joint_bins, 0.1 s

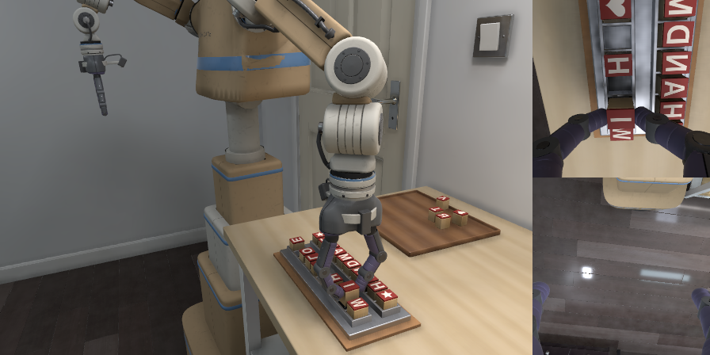R joints 121 9 -121 99 -60 26 89, 388 -129 251, 0 0 -100, 0 100 0, 126, tips 0 -74 146, 0 74 147. L joints 94 57 129 72 49 14 132, 117 701 58, 0 0 -100, -100 8 0, 19, tips 0 18 145, 0 -18 146. Torso joints 577. Base. Camera 411 1083 395, -38 -86 -33, -91 42 -5

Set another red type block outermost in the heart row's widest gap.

128 128 128 128 128 128 128 255 128 128 128 128 128 128 125 129 133 125 126 128 128 8 128 131 130 128 125 130 128 128 128 128
